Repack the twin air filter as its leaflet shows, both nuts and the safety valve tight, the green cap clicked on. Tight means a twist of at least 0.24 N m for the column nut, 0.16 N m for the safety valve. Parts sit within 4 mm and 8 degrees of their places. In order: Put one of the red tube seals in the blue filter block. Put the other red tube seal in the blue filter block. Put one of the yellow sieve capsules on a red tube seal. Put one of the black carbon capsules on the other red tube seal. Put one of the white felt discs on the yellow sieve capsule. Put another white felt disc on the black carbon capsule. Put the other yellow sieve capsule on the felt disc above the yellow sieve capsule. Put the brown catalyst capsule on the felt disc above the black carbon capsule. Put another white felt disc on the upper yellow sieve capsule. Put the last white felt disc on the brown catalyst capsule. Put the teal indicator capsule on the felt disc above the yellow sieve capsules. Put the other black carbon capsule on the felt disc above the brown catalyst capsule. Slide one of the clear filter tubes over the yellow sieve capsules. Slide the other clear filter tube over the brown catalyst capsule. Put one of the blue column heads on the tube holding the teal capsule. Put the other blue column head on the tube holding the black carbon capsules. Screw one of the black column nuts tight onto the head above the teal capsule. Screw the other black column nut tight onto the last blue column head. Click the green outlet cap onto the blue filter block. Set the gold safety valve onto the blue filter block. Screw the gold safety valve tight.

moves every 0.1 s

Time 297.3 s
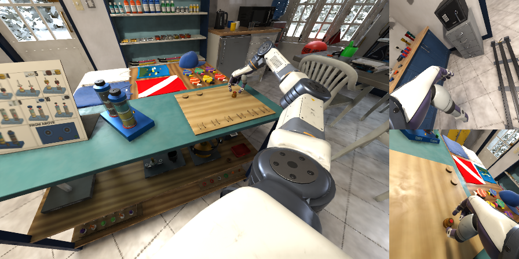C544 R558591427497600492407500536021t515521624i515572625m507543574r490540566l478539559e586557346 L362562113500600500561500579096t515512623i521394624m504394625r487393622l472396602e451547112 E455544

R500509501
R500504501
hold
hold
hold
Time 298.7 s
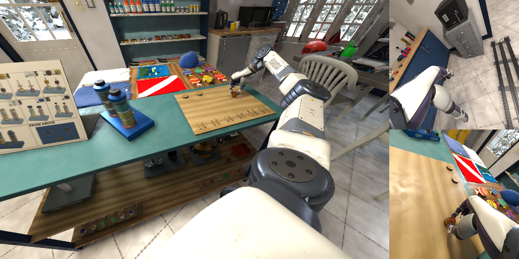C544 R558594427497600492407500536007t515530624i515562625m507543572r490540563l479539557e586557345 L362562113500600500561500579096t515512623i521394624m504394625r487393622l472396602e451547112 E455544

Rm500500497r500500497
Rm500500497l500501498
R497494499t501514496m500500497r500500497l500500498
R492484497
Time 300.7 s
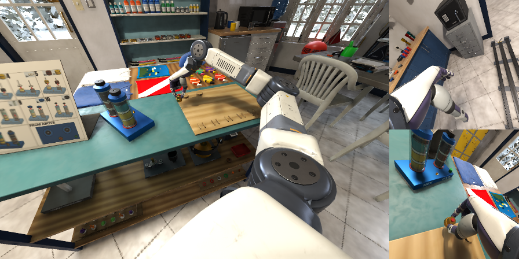C544 R480583399498600493404501529008t515531624i515562625m507545563r490542556l478541551e568559355 L362562113501600500561500579096t515512623i521394624m504394625r487393622l472396602e451547112 E455544

R445497480501498501500
R444497481e460498512
R445498481500499500500e459495510
R446499480500499500500
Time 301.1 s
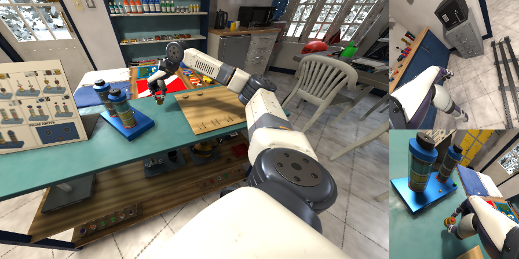C544 R455582390498600493404500527008t515531624i515562625m507545563r490542556l478541551e552558360 L362562113501600500561500579096t515512623i521394624m504394625r487393622l472396602e451547112 E455544

R446500479
R446501480501499500500
R452503483
R461504486
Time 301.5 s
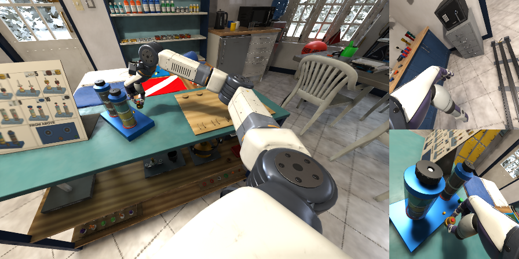C544 R433583381499600493403500526008t515531624i515562625m507545563r490542556l478541551e534558362 L362562113501600500561500579096t515512623i521394624m504394625r487393622l472396602e451547112 E455544

R476503491
R490500496
hold
hold
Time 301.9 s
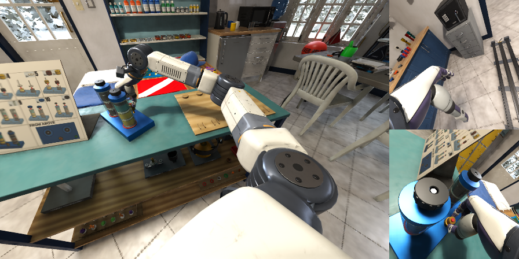C544 R427583379499600493403500526008t515531624i515562625m507545563r490542556l478541551e529558361 L362562113501600500561500579096t515512623i521394624m504394625r487393622l472396602e451547112 E455544

R500500500
hold
hold
R501504500
R502507500
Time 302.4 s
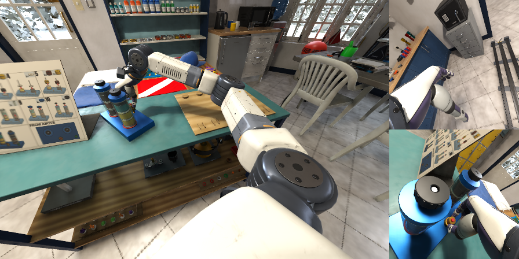C544 R427584379498600494403500526008t515531624i515562625m507545563r490542556l478541551e529559361 L362562113500600500561500579096t515512623i521394624m504394625r487393622l472396602e451547112 E455544

R502509500
R501508500
hold
R500502500t502513496l500501500
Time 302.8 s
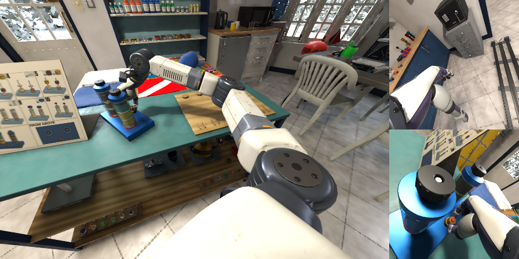C544 R428587379498600494403500526008t515531624i515562625m507545563r490543556l478542551e530560361 L362562113500600500561500579096t515512623i521394624m504394625r487393622l472396602e451547112 E455544

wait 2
Rt501506498i501494498m500500501r500500501l500499501
Rt500496500i500504500m500500502r500499502l500499502
Rt498496500i501504500m500500503r500499503
Rt493497500i506502500l501500502
Rt489502500i511498500m500500502r500500502
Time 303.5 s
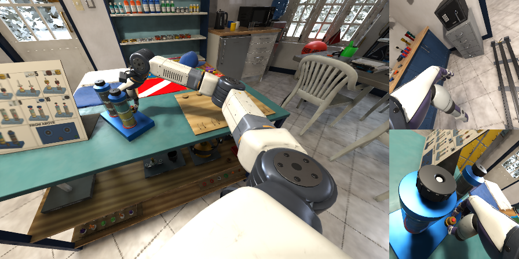C544 R428587379498600494403500526013t512527624i517566625m507545565r490542559l478541553e530560361 L362562113500600500561500579096t515512623i521394624m504394625r487393622l472396602e451547112 E455544

Rt487506500i512494500m500500502l501499502
Rt492508500i508493500r500500501
Rt499509500i501492499r500500501
Rt507511499i495489497m500500501
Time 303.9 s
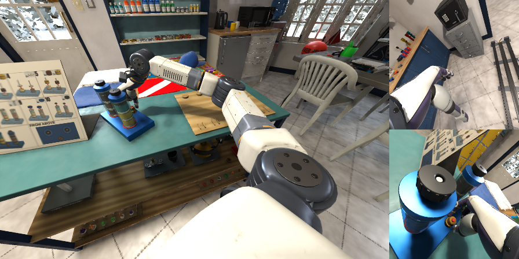C544 R428587379498600494403500526002t500535624i529558625m507545567r490541561l479540555e530560361 L362562113500600500561500579096t515512623i521394624m504394625r487393622l472396602e451547112 E455544

Rt510512498i494488496r500500501
Rt511506499i495491497l500500501
Ri495492497m500500501
Rt511506499i495492497
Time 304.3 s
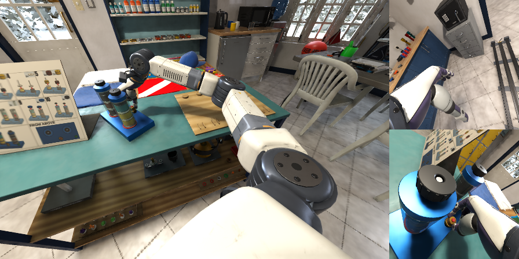C544 R428587379498600494403500526000t503537624i527557625m507545568r490541562l479540556e530560361 L362562113500600500561500579096t515512623i521394624m504394625r487393622l472396602e451547112 E455544

Rt511508498i495491496
Rt512509497i495491496
Rt512510497i495490496
Rt512511496i495489496r500500501
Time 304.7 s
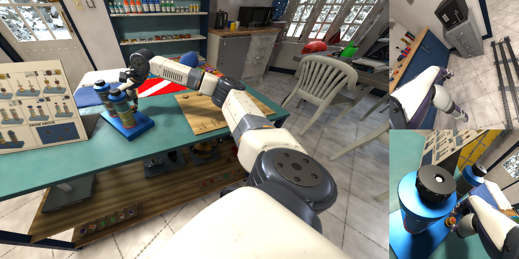C544 R428587379498600494403500526006t508532624i521561626m507545569r490541562l478540556e530560361 L362562113500600500561500579096t515512623i521394624m504394625r487393622l472396602e451547112 E455544

hold
Rt509513496i498488496
Rt504499500i498502500
Rt503496499i499505500
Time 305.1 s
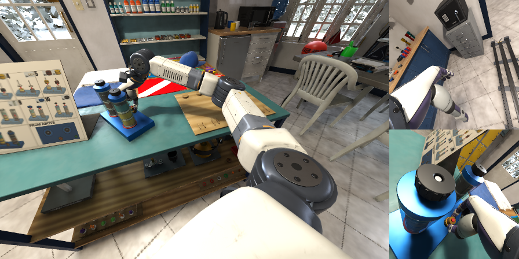C544 R428587379498600494403500526009t514530625i515562626m507545569r490541562l478540556e530560361 L362562113500600500561500579096t515512623i521394624m504394625r487393622l472396602e451547112 E455544

hold
R500500500t496497500i503502500
Rt490501500i509499500
Rt486505500i513495500
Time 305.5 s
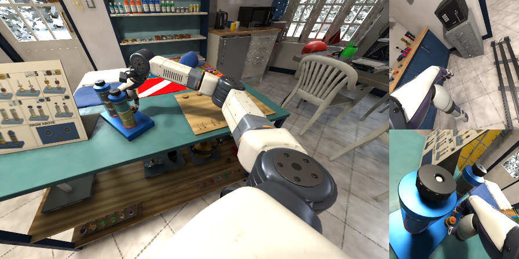C544 R428587379498600494403500526014t511527624i519566626m507545569r490541562l478540556e530560361 L362562113500600500561500579096t515512623i521394624m504394625r487393622l472396602e451547112 E455544

Rt487507500i511494500
Rt495508500i504493499
Rt504510499i497490498
Rt510512499i494488497
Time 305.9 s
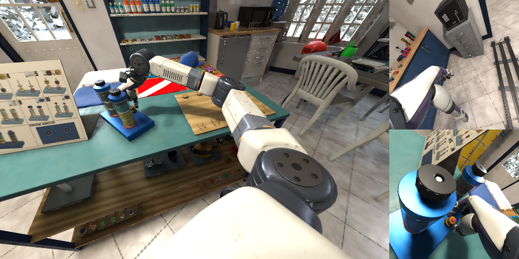C544 R428587379498600494403500526002t500534624i529559625m507545569r490541562l478540556e530560361 L362562113500600500561500579096t515512623i521394624m504394625r487393622l472396602e451547112 E455544

Rt511507499
Ri495491497
Rt511507499
Rt510507498i494491496
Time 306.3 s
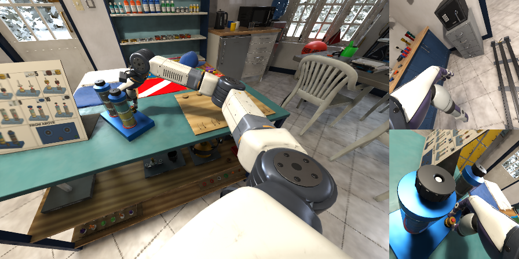C544 R428587379498600494403500526001t504535624i526558626m507545569r490541562l478540556e530560361 L362562113500600500561500579096t515512623i521394624m504394625r487393622l472396602e451547112 E455544

Rt511508498i494491496
Rt511509497i494490496
Rt511511496i495489495
Rt511512496i497489496
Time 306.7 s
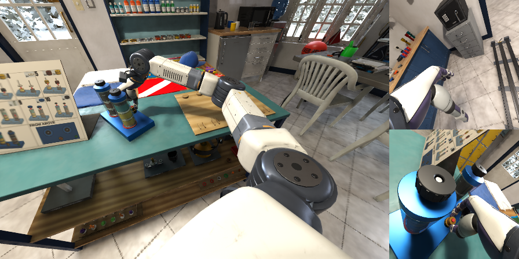C544 R428587379498600493403500526007t510531624i518561626m507545569r490541562l478540556e530560361 L362562113500600500561500579096t515512623i521394624m504394625r487393622l472396602e451547112 E455544

hold
Rt504500499i499501500
Rt502497499i498503500
Rt502496500i499505500
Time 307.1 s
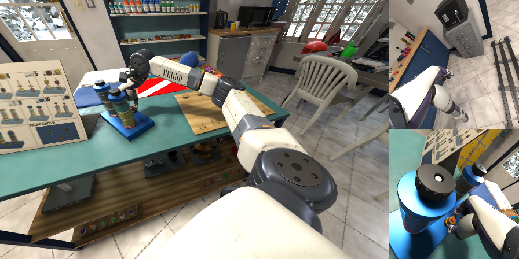C544 R428587379498600494403500526009t515530624i516563626m507545569r490541562l478540556e530560361 L362562113500600500561500579096t515512623i521394624m504394625r487393622l472396602e451547112 E455544

Rt499497500i501503500
Rt492499500i506501500
Rt487503500i512496500
Rt486507500i513493500
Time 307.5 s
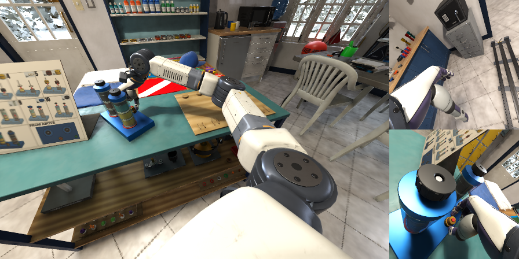C544 R428587379498600494403500526013t508527624i522566626m507545569r490541562l478540556e530560361 L362562113500600500561500579096t515512623i521394624m504394625r487393622l472396602e451547112 E455544

Rt492508500i507493499
Rt501510499i500491498
Rt508512499i495489497
Rt510511498i494488496
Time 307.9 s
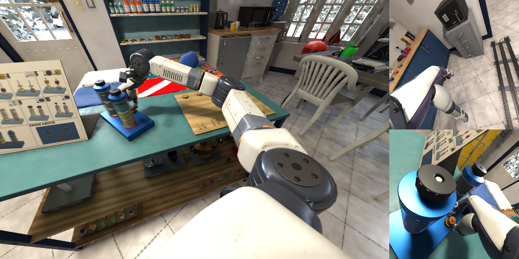C544 R428587379498600494403500526000t502537624i529557625m507545569r490541562l478540556e530560361 L362562113500600500561500579096t515512623i521394624m504394625r487393622l472396602e451547112 E455544

Rt510506499i494491497
Rt510506499
Rt511507499i495491497
Rt511508498i495491496
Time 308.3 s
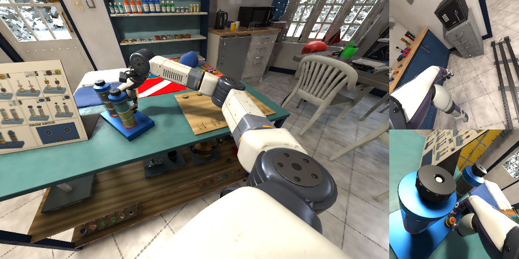C544 R428587379498600494403500526002t504535624i525558626m507545569r490541562l478540556e530560361 L362562113500600500561500579096t515512623i521394624m504394625r487393622l472396602e451547112 E455544

Rt512509497i494491496
Rt512510497i494490496
Rt512511496
Ri498488496
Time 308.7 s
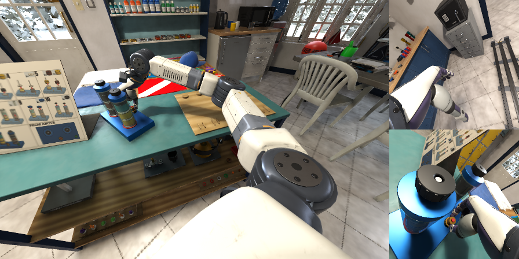C544 R428587379498600494403500526007t510532625i518561626m507545569r490541562l478540556e530560361 L362562113500600500561500579096t515512623i521394624m504394625r487393622l472396602e451547112 E455544

hold
Rt504499500i498502500
Rt503496500i499505500
Rt501496500
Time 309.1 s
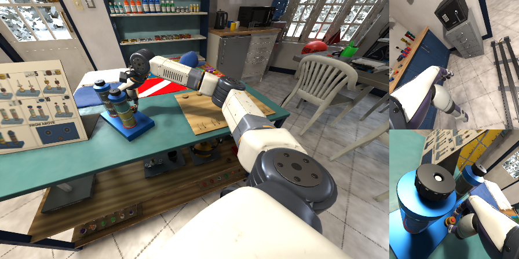C544 R428587379498600494403500526011t515529624i515564626m507545569r490541562l478540556e530560361 L362562113500600500561500579096t515512623i521394624m504394625r487393622l472396602e451547112 E455544

Rt495498500i504502500
Rt489501500i510499500
Rt486506500i513495500
R500500500t490508499i510493499
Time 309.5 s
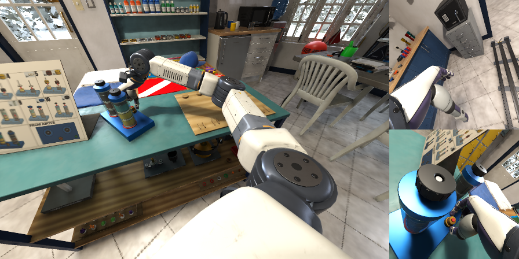C544 R428587379498600494403500526011t504529625i525564626m507545569r490541562l478540556e530560361 L362562113500600500561500579096t515512623i521394624m504394625r487393622l472396602e451547112 E455544

Rt497509499i503492499
Rt505510499i496490498
Rt509512499i493488497
Rt511507500i495491498
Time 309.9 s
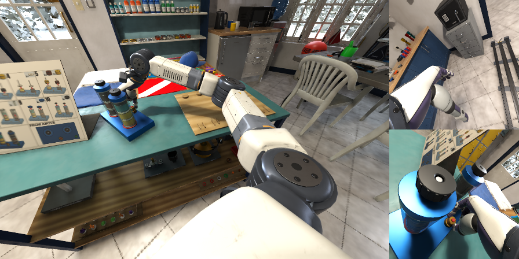C544 R428587379498600494403500526000t502537624i528557625m507545569r490541562l478540556e530560361 L362562113500600500561500579096t515512623i521394624m504394625r487393622l472396602e451547112 E455544

Ri496491497
Rt511506498i496491496
Rt511507498i495491496
Rt511508497i494491496
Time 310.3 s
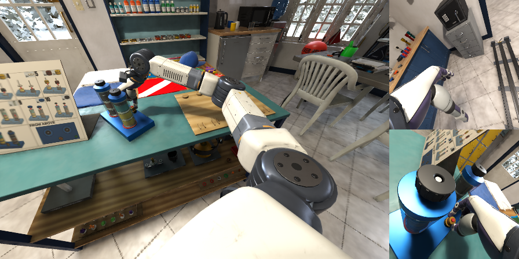C544 R428587379498600494403500526001t505535624i526559626m507545569r490541562l478540556e530560361 L362562113500600500561500579096t515512623i521394624m504394625r487393622l472396602e451547112 E455544

Rt512509497i494490496
Rt511511496i494489496
Rt510512496
Rt509513496
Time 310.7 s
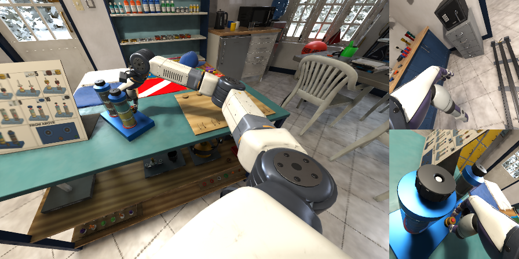C544 R428587379498600494403500526007t511531624i517562626m507545569r490541562l478540556e530560361 L362562113500600500561500579096t515512623i521394624m504394625r487393622l472396602e451547112 E455544

Rt504500500i499501500
Rt503497500i499504500
Rt502496500i499505500
Rt498497499i502503499
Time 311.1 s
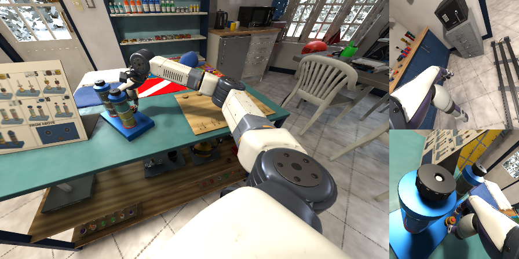C544 R428587379498600494403500526012t516528625i515565626m507545569r490541562l478540556e530560361 L362562113500600500561500579096t515512623i521394624m504394625r487393622l472396602e451547112 E455544

Rt491500499i508500499
Rt486504500i513496500
Rt486507500i512493500
Rt494508500i506492500
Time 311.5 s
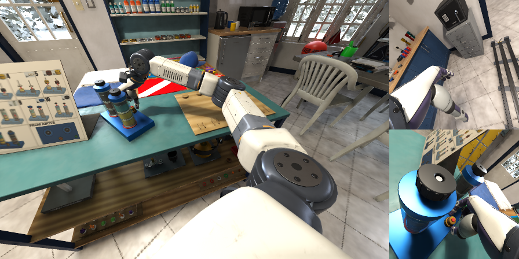C544 R428587379498600494403500526009t502530624i528563625m507545569r490541562l478540556e530560361 L362562113500600500561500579096t515512623i521394624m504394625r487393622l472396602e451547112 E455544

Rt503510499i499491498
Rt509512499i494488497
Rt509511498i493488496
Rt510507499i494491497
